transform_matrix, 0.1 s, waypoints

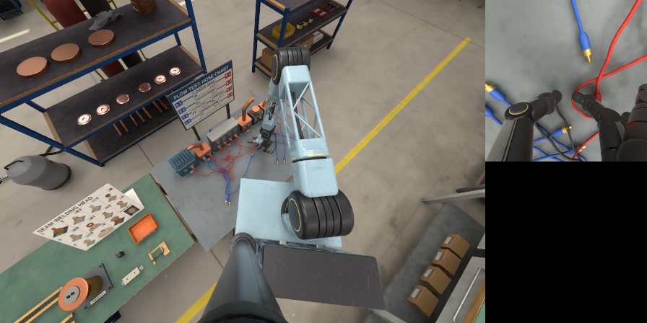R 592 109 39, 0 1 -100, 59 81 1, 17, tips 0 -20 176, 30 125 157, 0 21 179, -30 118 163. Base. Head 5 68. Camera -3 209 1181, 38 4 -92, 10 -100 0
matrix: -0.809 0.587 0.004 0.592 0.587 0.809 0.009 0.109 0.002 0.010 -1.000 0.039; gripper: 0.017; thumb: 0.000 -0.020 0.176; index: 0.030 0.125 0.157; middle: 0.000 0.021 0.179; ring: -0.030 0.118 0.163
base: 0.000 0.000 0.000
head: 0.095 1.179

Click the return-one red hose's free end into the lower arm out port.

matrix: -0.817 0.576 0.001 0.623 0.576 0.817 0.010 0.129 0.005 0.009 -1.000 0.048; gripper: 0.007; thumb: 0.000 -0.021 0.176; index: 0.030 0.124 0.157; middle: 0.000 0.011 0.176; ring: -0.030 0.124 0.157
base: 0.000 0.000 -0.001
head: 0.093 1.178
